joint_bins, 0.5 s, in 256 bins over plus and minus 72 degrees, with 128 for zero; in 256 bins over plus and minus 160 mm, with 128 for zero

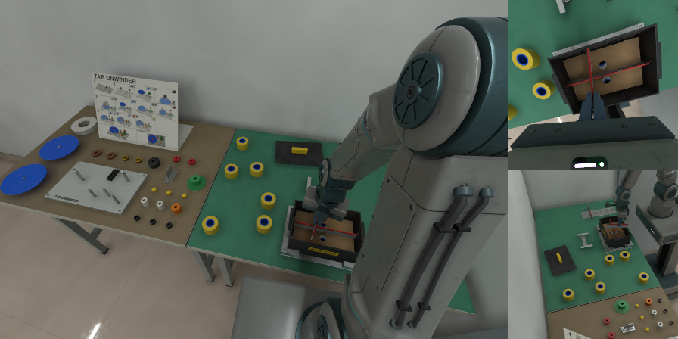R joints -9 14 -4 143 2 23 19, 359 30 943, 1 0 -100, -26 -97 0, 2. Torso joints 563. Base. Camera 0 163 1570, 64 11 -76, 17 -99 0

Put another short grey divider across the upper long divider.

128 130 128 128 128 126 128 0 128 128 128 128
